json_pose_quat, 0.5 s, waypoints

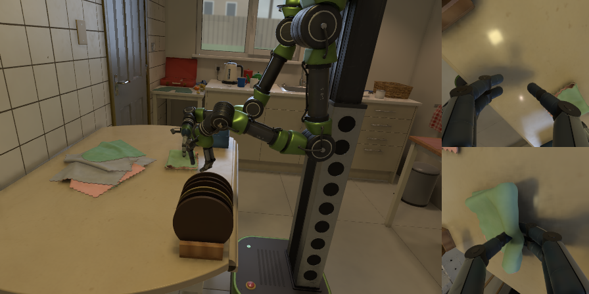R 528 -117 806, -1 52 -85, 2 -85 -52, 0, tips 0 -10 145, 12 7 147, -12 7 146. L 419 188 900, 10 -8 -99, 81 -57 13, 40, tips 0 29 146, 12 -28 146, -12 -28 146. Base. Camera 305 1119 1342, 3 -93 -36, -100 -6 6
{"right": {"position": [0.528, -0.117, 0.806], "rotation": [0.269, -0.963, -0.010, 0.002], "gripper": 0.000, "thumb": [0.000, -0.010, 0.145], "index": [0.012, 0.007, 0.147], "middle": [-0.012, 0.007, 0.146]}, "left": {"position": [0.419, 0.188, 0.900], "rotation": [0.061, 0.886, 0.460, 0.027], "gripper": 0.040, "thumb": [0.000, 0.029, 0.146], "index": [0.012, -0.028, 0.146], "middle": [-0.012, -0.028, 0.146]}, "base": [0.000, 0.000, 0.000]}

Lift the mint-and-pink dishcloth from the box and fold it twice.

{"right": {"position": [0.527, -0.118, 0.806], "rotation": [0.270, -0.963, -0.010, 0.003], "thumb": [0.000, 0.004, 0.136], "index": [0.012, -0.001, 0.141], "middle": [-0.012, -0.001, 0.141]}, "left": {"position": [0.418, 0.188, 0.900]}}
